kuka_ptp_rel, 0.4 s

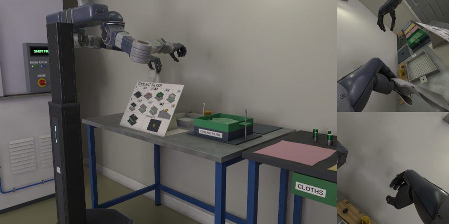R joints 94 72 -94 123 28 -20 44, 509 -261 1272, 68 18 -71, 68 18 71, 25, tips 15 26 124, 21 67 125, 4 67 125, -13 67 122, -27 69 109. L joints 34 89 -99 85 -60 29 130, 549 -11 1177, 24 -26 -93, -18 93 -31, 0, tips 15 -37 123, 17 -51 125, 3 -47 125, -13 -47 122, -27 -49 110. Torso joints 772. Base. Camera -834 -1624 1270, 67 72 -17, 73 -68 -1

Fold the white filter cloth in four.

R: GRIP(25.4)
